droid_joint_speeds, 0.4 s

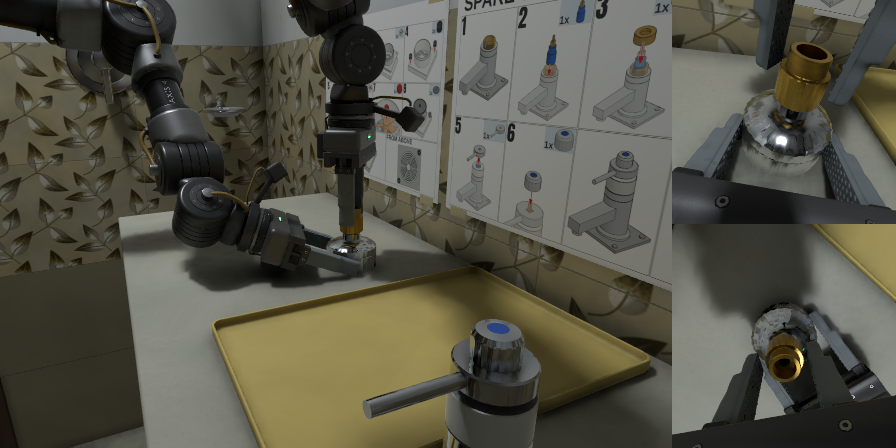R joints 101 3 -128 70 -58 23 32, 614 -108 79, 0 0 -100, -79 -61 0, 41. L joints 82 -9 -144 84 11 -62 -53, 604 -104 14, 83 -43 -37, -46 -89 0, 71. Torso joints 771. Camera 210 -609 264, 57 76 -30, 80 -60 -1

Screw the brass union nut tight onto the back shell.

[-0.02, 0.01, 0.05, 0.00, -0.05, -0.03, -2.06, 0.63, 0.00, 0.00, 0.00, 0.00, 0.00, 0.00, 0.00, 0.44, -0.001]
